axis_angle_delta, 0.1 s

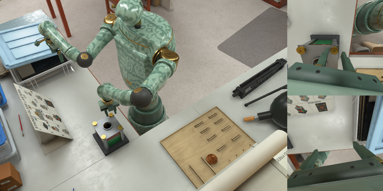R 408 -399 1121, 0 0 -100, 0 -100 0, 110. L 373 105 972, -1 0 -100, -94 34 1, 40. Base. Camera 755 878 2142, -41 -49 -77, -75 66 -2

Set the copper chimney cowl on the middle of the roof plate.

right position: -0.1 0.0 0.0
left position: -1.8 3.5 1.0; rotation: 0.00 0.00 1.00 6.5
